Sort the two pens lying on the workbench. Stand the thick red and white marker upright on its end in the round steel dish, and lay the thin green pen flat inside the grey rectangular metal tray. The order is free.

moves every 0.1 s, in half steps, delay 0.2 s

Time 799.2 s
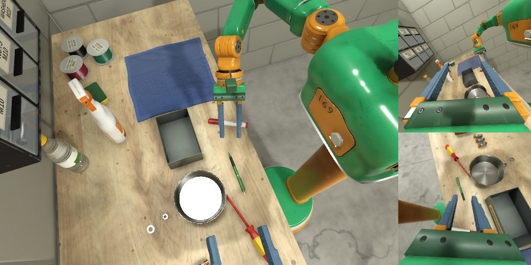C564 R509661316505576436400507500034e525605401 L503606255477507597592535519080e563610218

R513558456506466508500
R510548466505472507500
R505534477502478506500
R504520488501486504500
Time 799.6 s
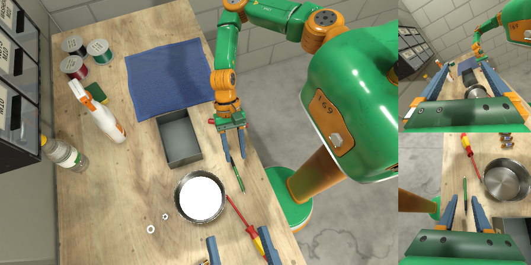C564 R511673306517579441403502475034e512609388 L503606255477507597592535519080e563610218

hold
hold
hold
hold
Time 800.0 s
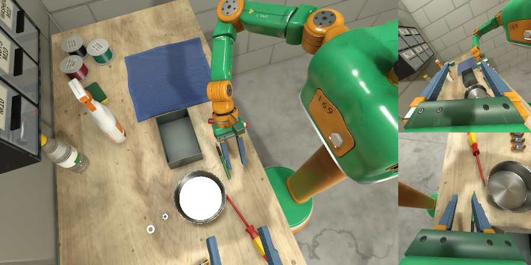C564 R511676305519580443405501469034e511610385 L503606255477506597592535519080e563610218

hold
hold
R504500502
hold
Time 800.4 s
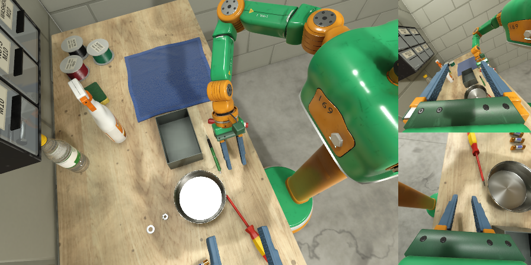C564 R511676305519580443405501469034e511610386 L503606255477506597592535519080e563610218

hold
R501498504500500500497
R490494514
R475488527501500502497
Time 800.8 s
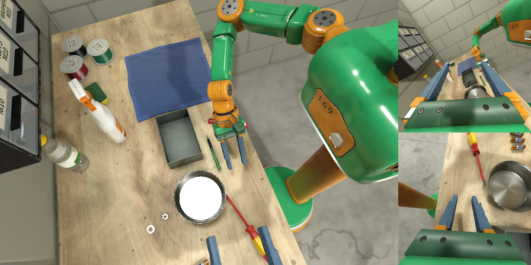C564 R511676305519580443405501469031e511610386 L503606255477506597592535519080e563610218

R455482544
R441480559498500501497
R436488562
R442500556
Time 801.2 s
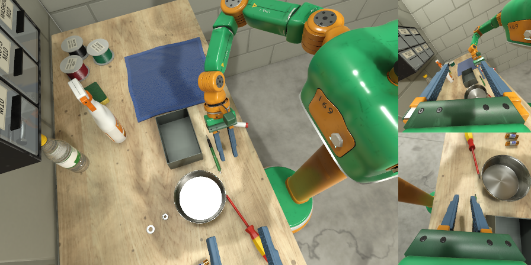C564 R504673312519580443405500469025e513609389 L503606255477506597592535519080e563610218

R461514535
R484524512
R496518501
hold
